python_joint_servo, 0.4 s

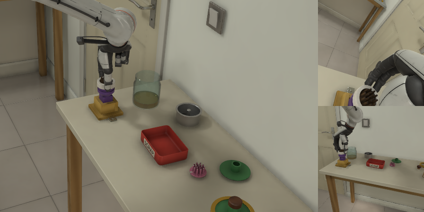R joints 11 26 94 25 68 -118, 658 20 927, 1 0 -100, 43 90 0, 53, tips 22 29 177, 34 104 178, 9 103 178, -15 60 80, -31 60 72. Torso joints 465. Camera -93 -1206 1751, 53 66 -54, 81 -58 9
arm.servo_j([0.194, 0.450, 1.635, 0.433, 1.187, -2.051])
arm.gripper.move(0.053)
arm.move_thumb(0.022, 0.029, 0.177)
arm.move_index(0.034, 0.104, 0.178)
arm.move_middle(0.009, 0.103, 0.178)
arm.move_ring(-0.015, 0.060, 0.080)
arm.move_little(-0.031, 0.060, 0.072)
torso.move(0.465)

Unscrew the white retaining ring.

arm.servo_j([0.164, 0.706, 1.230, 0.022, 1.827, -2.686])
arm.gripper.move(0.039)
arm.move_thumb(0.022, 0.031, 0.177)
arm.move_index(0.034, 0.103, 0.178)
arm.move_middle(0.009, 0.102, 0.178)
arm.move_ring(-0.015, 0.061, 0.079)
arm.move_little(-0.031, 0.059, 0.072)
